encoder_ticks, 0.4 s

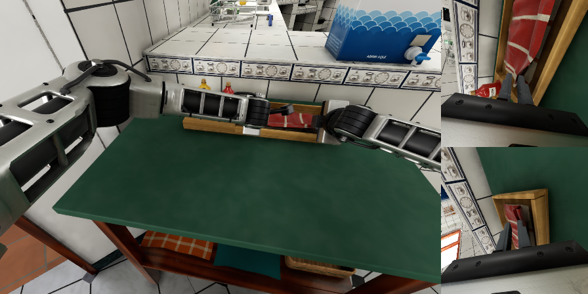R joints 77 33 -90 82 -150 49 -22, 676 -147 812, 83 7 -56, -56 -5 -83, 13. L joints 89 14 -107 77 32 -62 3, 660 56 813, 83 7 -56, -56 -5 -83, 13. Torso joints 274. Base. Head 15 42. Camera 121 21 1154, 72 19 -67, 26 -97 0
2929,2420,1029,2978,337,2603,1797,13,3055,2208,830,2921,2417,1342,2077,13,274,0,0,2048,2217,2526

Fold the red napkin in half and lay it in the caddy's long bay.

2988,2495,1033,3143,379,2702,1811,13,3118,2258,862,3078,2458,1236,2085,13,275,0,0,2048,2216,2526
